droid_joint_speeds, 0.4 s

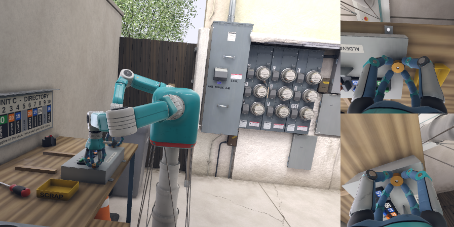R joints 111 16 -109 101 -77 51 166, 343 18 88, 2 0 -100, -38 92 -1, 30, tips 0 -22 121, 21 0 121, 0 21 122, -22 0 122. L joints 54 75 -63 124 -100 81 -165, 360 314 89, -1 0 -100, -69 72 0, 30, tips 0 22 122, 21 0 122, 0 -21 122, -22 0 122. Torso joints 502. Base. Camera 51 1288 521, -2 -99 -17, -100 0 9

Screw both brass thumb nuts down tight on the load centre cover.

[0.00, 0.00, 0.00, 0.00, 0.00, 0.00, 0.00, 0.67, 0.000, -0.007, 0.002, 0.004, 0.000, 0.002, 0.000, 0.006, 0.002, -0.007, 0.000, 0.001, 0.00, 0.00, 0.00, 0.00, 0.00, 0.00, 0.00, 0.67, 0.000, 0.004, 0.002, 0.004, 0.000, 0.002, 0.000, -0.004, 0.002, -0.007, 0.000, -0.001, 0.000, 0.000, 0.000, 0.000]
